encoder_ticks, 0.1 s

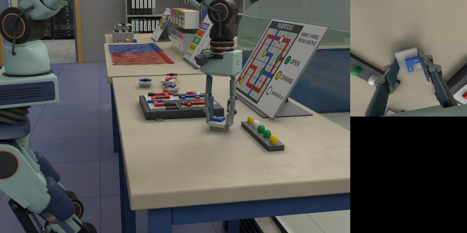R joints 37 49 -7 76 7 56 -81, 478 -397 888, 0 1 -100, -58 82 1, 46. Torso joints 350. Base. Camera -114 -1401 1217, 40 88 -27, 91 -42 0
2472,2602,1965,2912,2125,2687,1125,46,350,0,0,2048

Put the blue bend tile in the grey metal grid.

2471,2596,1965,2912,2124,2693,1125,35,350,0,0,2048
